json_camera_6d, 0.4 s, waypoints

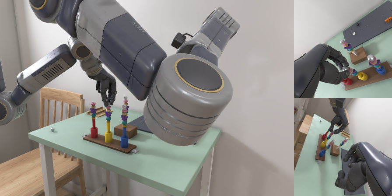R 58 -16 643, -13 91 39, -63 -38 68, 14, tips 17 27 106, 17 67 108, 6 44 74, -10 40 66, -21 39 59. L -146 15 792, -2 96 29, -37 26 -89, 6, tips 16 -36 125, 24 -58 125, 6 -57 125, -10 -40 62, -21 -40 56. Base. Camera 391, 2 -97 -26
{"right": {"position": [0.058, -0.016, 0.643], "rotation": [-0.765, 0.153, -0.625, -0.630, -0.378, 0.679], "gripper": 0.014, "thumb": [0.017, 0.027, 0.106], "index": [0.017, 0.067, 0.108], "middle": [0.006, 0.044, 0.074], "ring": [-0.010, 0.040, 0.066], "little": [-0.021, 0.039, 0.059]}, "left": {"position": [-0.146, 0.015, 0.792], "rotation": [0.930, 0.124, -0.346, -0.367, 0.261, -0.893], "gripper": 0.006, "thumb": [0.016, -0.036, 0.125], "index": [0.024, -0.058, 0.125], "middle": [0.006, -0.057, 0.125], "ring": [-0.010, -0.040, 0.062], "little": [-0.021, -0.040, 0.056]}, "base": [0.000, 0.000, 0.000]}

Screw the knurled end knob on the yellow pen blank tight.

{"right": {"position": [0.057, -0.016, 0.643], "rotation": [-0.771, 0.144, -0.620, -0.622, -0.381, 0.684], "gripper": 0.014, "thumb": [0.017, 0.027, 0.106], "index": [0.017, 0.067, 0.108], "middle": [0.006, 0.044, 0.074], "ring": [-0.010, 0.041, 0.066], "little": [-0.022, 0.039, 0.059]}, "left": {"position": [-0.148, 0.014, 0.794], "rotation": [0.292, 0.254, -0.922, -0.956, 0.077, -0.281], "gripper": 0.000, "thumb": [0.015, -0.049, 0.120], "index": [0.023, -0.050, 0.123], "middle": [0.006, -0.051, 0.123], "ring": [-0.010, -0.040, 0.058], "little": [-0.021, -0.040, 0.052]}, "base": [0.000, 0.000, 0.000]}
